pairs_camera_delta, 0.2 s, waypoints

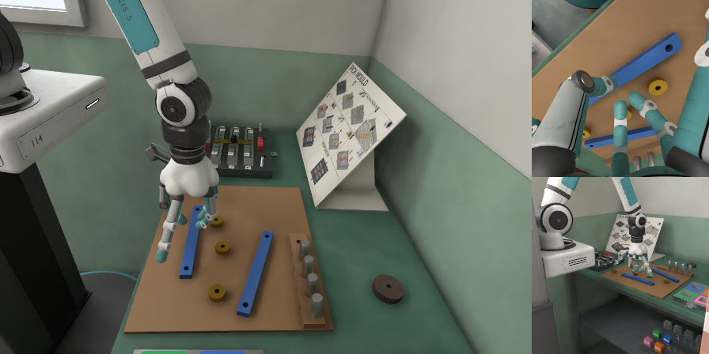R -149 86 638, -8 82 57, 100 4 9, 21, tips 0 -19 147, 112 -36 129, 11 15 147, -11 15 146, -113 -37 129. Base. Camera 502, 8 -82 -56

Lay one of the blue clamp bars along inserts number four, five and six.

position x=+0 y=+11 z=+2 rotation rx=-0.3 ry=+0.0 rz=-0.3 grip=-1 index index_x=+0 index_y=+0 index_z=+0 middle middle_x=+0 middle_y=+0 middle_z=+0 ring ring_x=+0 ring_y=+0 ring_z=+1 little little_x=+0 little_y=+0 little_z=+0 | base forward=+0 left=+0 turn_left=+0.0
